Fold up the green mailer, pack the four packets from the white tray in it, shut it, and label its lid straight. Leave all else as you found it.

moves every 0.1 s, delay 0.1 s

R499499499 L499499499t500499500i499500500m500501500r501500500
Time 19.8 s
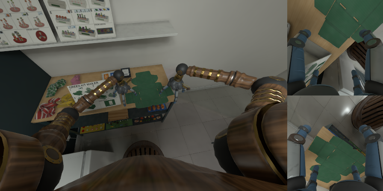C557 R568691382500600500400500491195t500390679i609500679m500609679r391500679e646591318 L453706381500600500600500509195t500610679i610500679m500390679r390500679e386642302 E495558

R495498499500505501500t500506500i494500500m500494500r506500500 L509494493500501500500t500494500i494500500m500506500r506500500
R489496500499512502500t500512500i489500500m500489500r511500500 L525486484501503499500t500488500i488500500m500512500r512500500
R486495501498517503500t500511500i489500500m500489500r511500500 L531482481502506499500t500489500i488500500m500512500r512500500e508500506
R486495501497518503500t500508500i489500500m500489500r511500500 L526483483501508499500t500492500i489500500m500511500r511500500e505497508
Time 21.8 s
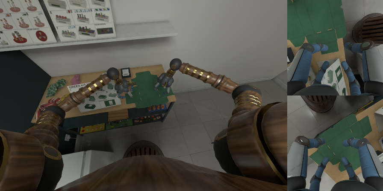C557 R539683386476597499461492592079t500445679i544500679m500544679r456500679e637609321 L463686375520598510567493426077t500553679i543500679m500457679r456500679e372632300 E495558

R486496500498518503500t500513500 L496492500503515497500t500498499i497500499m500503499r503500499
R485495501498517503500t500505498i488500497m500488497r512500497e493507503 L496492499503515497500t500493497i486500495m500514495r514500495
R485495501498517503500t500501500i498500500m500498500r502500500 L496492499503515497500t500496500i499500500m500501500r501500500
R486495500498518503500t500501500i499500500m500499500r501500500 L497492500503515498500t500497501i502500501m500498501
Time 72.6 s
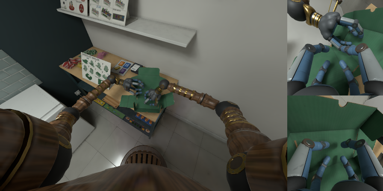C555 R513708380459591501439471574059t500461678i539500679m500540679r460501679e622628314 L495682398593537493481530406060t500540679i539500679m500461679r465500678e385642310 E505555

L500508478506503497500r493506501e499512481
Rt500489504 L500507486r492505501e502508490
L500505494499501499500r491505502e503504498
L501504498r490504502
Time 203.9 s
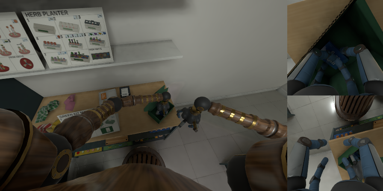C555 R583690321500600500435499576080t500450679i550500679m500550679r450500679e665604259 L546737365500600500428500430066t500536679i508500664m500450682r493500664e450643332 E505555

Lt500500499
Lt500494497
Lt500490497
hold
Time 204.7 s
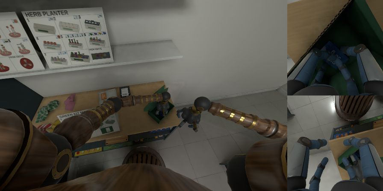C555 R583690321500600500435500576080t500450679i550500679m500550679r450500679e665604259 L546737366500600500428500430066t500537680i508500664m500451682r493500664e449643332 E505555

Lt500492497
Lt500504499i496500499m500497499r504500499
Lt500504499i495500496m499497499r505500496
Lt500504499m499497499
Lt500504499i495500496m500497499r505500496
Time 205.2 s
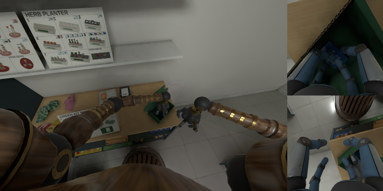C555 R583690321500600500435500576080t500450679i550500679m500550679r450500679e665604259 L546737366500600500428500430070t500538679i508500665m500448682r492500665e449643332 E505555

Lt500504499i495500496m500497499r505500496
Lt500506500m500499499
L499500499t500507500m500500499
Lt500507501m500502499
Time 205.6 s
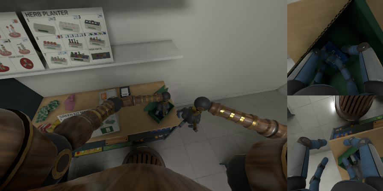C555 R583690321500600500435500576080t500450679i550500679m500550679r450500679e665604259 L546737366500600500428500430078t500543678i508500664m500445680r493500664e449643332 E505555

Lt500507501
Lt500504500
Lm500501499
hold
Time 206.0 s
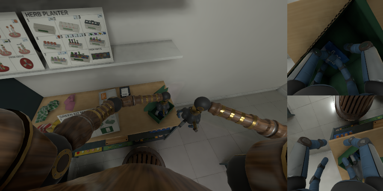C555 R583690321500600500435500576080t500450679i550500679m500550679r450500679e665604259 L546737366500600500428500430085t500552679i508500664m500447679r493500664e449643332 E505555

hold
L498476497
L497454494
L493449490e486490510
L489457482e485493507
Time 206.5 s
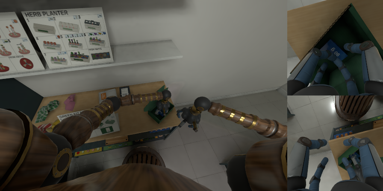C555 R583690321500600500435499576080t500450679i550500679m500550679r450500679e665604259 L545730365500600501428501430085t500552679i508500664m500448679r493500664e446642333 E505555

L483469472e480501500
L477480463e476508492
L471490455e472513485
L467495450e469516481
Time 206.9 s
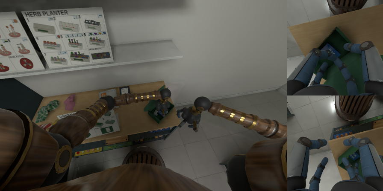C555 R583690321500600500435499576080t500450679i550500679m500550679r450500679e665604259 L539713353501600501428501430085t500552679i508500664m500448679r493500664e436643332 E505555

L465497449e468515479
L464498452e468512479
L461498459e466507482
L458498467
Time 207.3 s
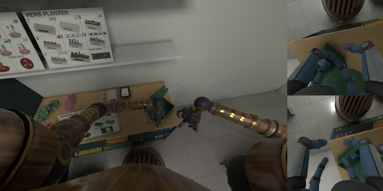C555 R583691321500600500435499576080t500450679i550500679m500550679r450500679e666604260 L525711333501600502428502430085t500552679i508500664m500448679r493500664e420649323 E505555

L454498478499501501500
L451498486499502501500
L447498495499503501500
L444498503499503502500
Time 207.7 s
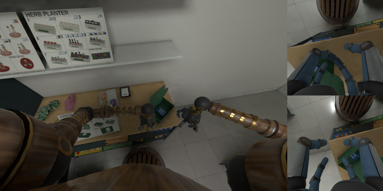C555 R583691322499600500435499576080t500450679i550500679m500550679r450500679e665604260 L509711323501600502428502431085t500552679i508500664m500448679r493500664e401648316 E505555

L444499512498503502500
L447499519498503501500e454470493
L452498525499503500500
L458498531500504501500
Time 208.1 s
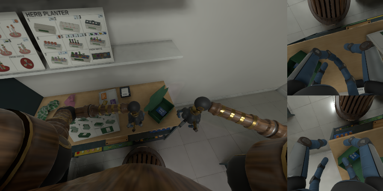C555 R584691322500600500435499576080t500450679i550500679m500550679r450500679e666604260 L483710327501600501424501435085t500552679i508500664m500448679r493500664e380637311 E505555

L466498537500504501500
L473498542500504500500
L480498549500505500500
L485497554500505500500
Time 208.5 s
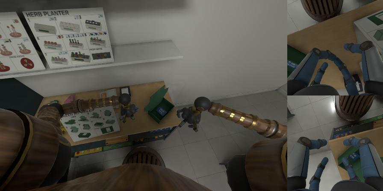C555 R584691322500600500435500576080t500450679i550500679m500550679r450500679e666604260 L469709341500600501421501439085t500552679i508500664m500448679r493500664e369627311 E505555

L488497556500505500500
L488498556501505500500
L483500552501505500500e506485519
L475501547501506500500e502484514
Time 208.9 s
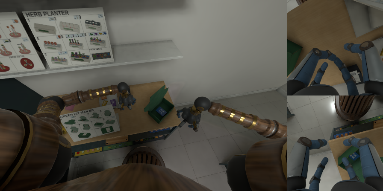C555 R584691321500600500435500576080t500450679i550500679m500550679r450500679e666604259 L462709368500600500415500447085t500552679i508500664m500448679r493500664e371621319 E505555

L466502541501506500500e497487506
L459504536501506500500e493489501
L453506531501506500500e490491497
L449507528501505500500e489491495
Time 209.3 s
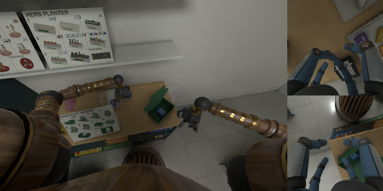C555 R584690321500600500435500576080t500450679i550500679m500550679r450500679e666604259 L448710387500600499411500455085t500552679i508500664m500448679r493500664e370614322 E505555

L447508525501504500500e490493494
L448508523501504500500e492495494
L449508521501504500500e494496495
L450508519501503500500e496498497
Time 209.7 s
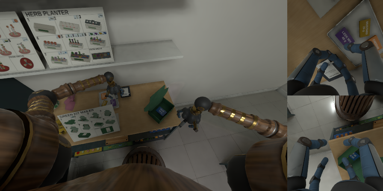C555 R584690321500600500435500576080t500450679i550500679m500550679r450500679e666604259 L425714399500600500408500461085t500552679i508500664m500448679r493500664e366611319 E505555

L450509517501502501500e498499499
L450509517501502501500
L450509517
L451509517501501500500e505501505
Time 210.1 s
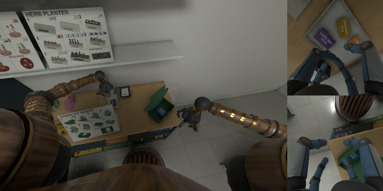C555 R584690321500600500435500576080t500450679i550500679m500550679r450500679e666604259 L406718407500600500406500465085t500552679i508500664m500448679r493500664e364610318 E505555

L451508517501502501500e507500508
L454507516501502501500e510501510
L472505509
hold
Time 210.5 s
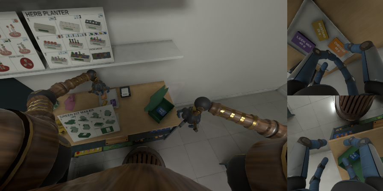C555 R584690321500600500435500576080t500450679i550500679m500550679r450500679e667604259 L381722415501600500405501468085t500552679i508500664m500448679r493500664e366611320 E505555

hold
hold
hold
hold
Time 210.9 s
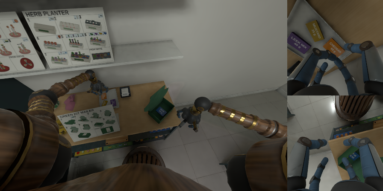C555 R584691321500600500435500576080t500450679i550500679m500550679r450500679e666604259 L379723416500600500405500468085t500552679i508500664m500448679r493500664e367611320 E505555

L501499499
L502499499
hold
hold
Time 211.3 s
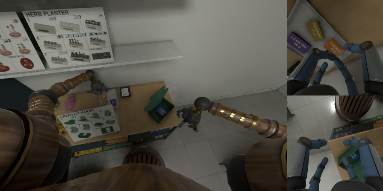C555 R584691321500600500435500576080t500450679i550500679m500550679r450500679e666604259 L380723416500600500405500468085t500552679i508500664m500448679r493500664e367611320 E505555

hold
L504510499500501500500
L507521499
L508524499
L506522500
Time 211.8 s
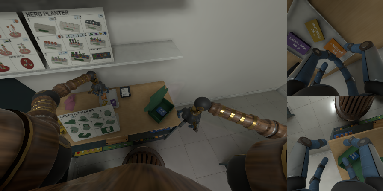C555 R584690321500600500435500576080t500450679i550500679m500550679r450500679e666604259 L381728416500600500405500469085t500552679i508500664m500448679r493500664e369614321 E505555

L503520499500501501500
L502516498
L500508499
hold
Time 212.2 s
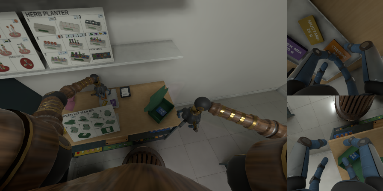C555 R584691321500600500435500576080t500450679i550500679m500550679r450500679e666604259 L383737416500600500405500470085t500552679i508500664m500448679r493500664e375619323 E505555

hold
L501499498
Lt500497502m500503501
hold
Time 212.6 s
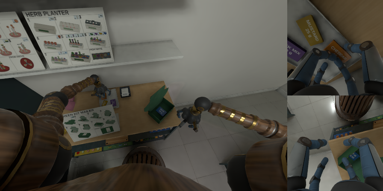C555 R584690321500600500435500576080t500450679i550500679m500550679r450500679e666604259 L383738416500600500405500470085t500552679i508500664m500448679r493500664e375619323 E505555

L500499499
Lt500497502m500503501
Lt500497502m500503501
hold
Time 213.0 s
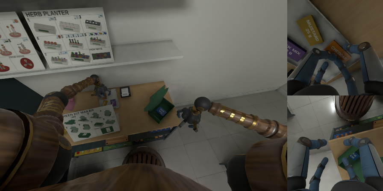C555 R584691321500600500435500576080t500450679i550500679m500550679r450500679e666604259 L382738416499600500405499470079t500549681i508500664m500451680r493500664e375619323 E505555

Lt500495501m500503501
Lt500494500m500503501
hold
Lm500504500
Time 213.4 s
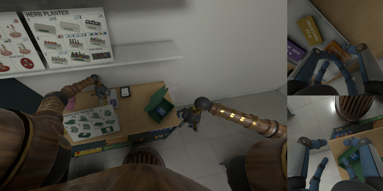C555 R584691321500600500435500576080t500450679i550500679m500550679r450500679e666604259 L382737417499600500405499470073t500547683i508500664m500454681r493500664e375619324 E505555

Lm501504500
hold
Lm501501501
Lt500491498m500505500
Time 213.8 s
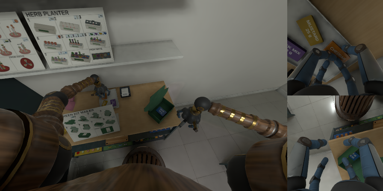C555 R584691321500600500435500576080t500450679i550500679m500550679r450500679e666604259 L382737417499600500405499470066t500543683i508500664m500458681r493500664e375619324 E505555

Lt500488496m500505499
Lt500488496
Lt500489496
Lt500490496
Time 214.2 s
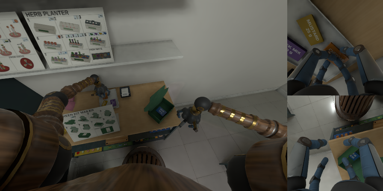C555 R584691321500600500435500576080t500450679i550500679m500550679r450500679e666604259 L383737417500600500405500470055t500535680i508500664m500461681r493500664e375619323 E505555

Lt500489496
Lt500490496
Lt500490496
Lt500490496
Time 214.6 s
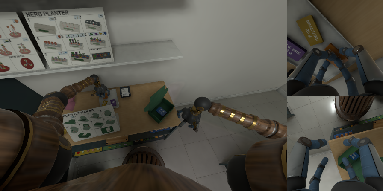C555 R584690321500600500435500576080t500450679i550500679m500550679r450500679e666604259 L382737417500600500405500470053t500531679i508500664m500458681r493500664e375619323 E505555

hold
hold
L502492498e498494503
L502484498
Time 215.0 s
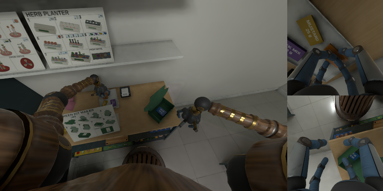C555 R584691321500600500435500576080t500450679i550500679m500550679r450500679e666604259 L382737417500600500405500470053t500529679i508500664m500457682r493500664e375619323 E505555

L502477498500499500500t500502501
L504474497500497500500t500505501
L509470495500494500500t500505501
L512469494500491500500t500501499e489486497
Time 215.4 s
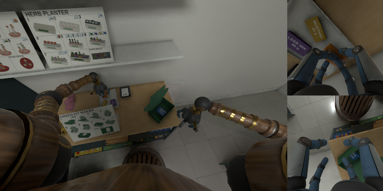C555 R584690321500600500435500576080t500450679i550500679m500550679r450500679e667604259 L384729416500600500405500468055t500532680i508500664m500457682r493500664e370614321 E505555

L508479495t500496498e495491502
L503493498499498499500t500491496e501496502
hold
hold
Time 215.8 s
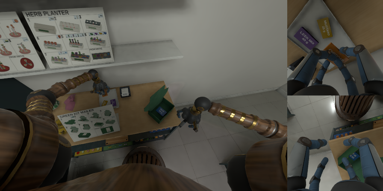C555 R584690321500600500435500576080t500450679i550500679m500550679r450500679e666604259 L387720415500600500408500460054t500533679i508500664m500459682r493500664e365610320 E505555

L521495491t500497501
L542491482500501500500t500497501
L550490478e499499499
L549490479500501500500t500494498e501499502
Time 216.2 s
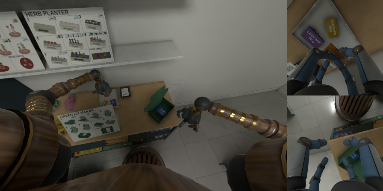C555 R584690321500600500435500576080t500450679i550500679m500550679r450500679e667604259 L396719411500600500408500460054t500532680i508500664m500457682r493500664e365610318 E505555

L548491480500502500500t500492497e504501504
L548492479t500494497e506502506
L548492479499500499500e508503507
L549493477499499499500e510505507
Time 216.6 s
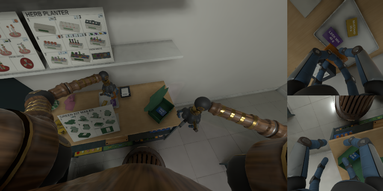C555 R584690321500600500435500576080t500450679i550500679m500550679r450500679e666604259 L417715403499600501407500462054t500530680i508500664m500456682r493500664e364610319 E505555

L550494474499498499500e511507507
L550495472500496499500e512509507
L548496470500495500500e513511506
L546497468500494500500e513512505
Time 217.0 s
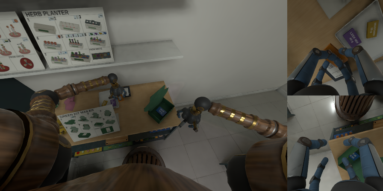C555 R584690321500600500435500576080t500450679i550500679m500550679r450500679e666604259 L439713392500600500409500458054t500530680i508500664m500456682r493500664e368612321 E505555

L540499462499494499500e511513502
L533499458499494499500
L525498453500494500500
L518499448500495500500
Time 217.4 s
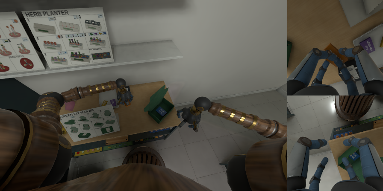C555 R584690321500600500435500576080t500450679i550500679m500550679r450500679e666604259 L457712376500600500413500450054t500530680i508500664m500456682r493500664e371618321 E505555

L512499445499495499500
L510500443499495500500e493513482
L512500445499495500500e498512486
L517500449499495500500
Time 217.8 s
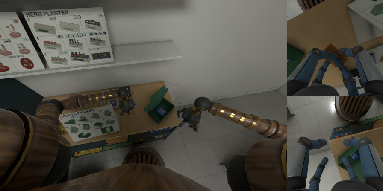C555 R584690321500600500435499576080t500450679i550500679m500550679r450500679e666604259 L464712353500600501418501443054t500530680i508500664m500456682r493500664e369624313 E505555

L523500455499496500500
L529500460499496500500
L536500466499496500500
L542500470500497500500
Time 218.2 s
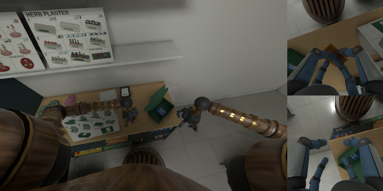C555 R584691322500600500435500576080t500450679i550500679m500550679r450500679e666604260 L474712333500600500422501437054t500530680i508500664m500456682r493500664e373632309 E505555

L547499476500497500500
L551499482500497500500
L552500489500497500500
L551500495500498500500
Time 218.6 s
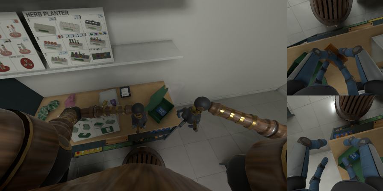C555 R584691322500600500435500576080t500450679i550500679m500550679r450500679e666604260 L495712323500600500425500433054t500530680i508500664m500456682r493500664e391644313 E505555

L547500504500498500500
L544500512e544507513
L540500521501499499500e540501516
L537500530501499498500e536496517
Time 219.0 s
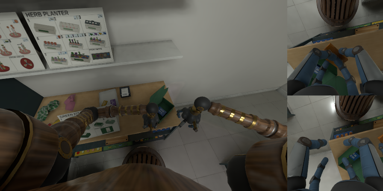C555 R583691322500600500435500576080t500450679i550500679m500550679r450500679e665604260 L516712324499600499428498431054t500530680i508500664m500456682r493500664e413651318 E505555

L534500538e534491519
L532500545e533486522
L531500549e533483523
L529500549e532482521
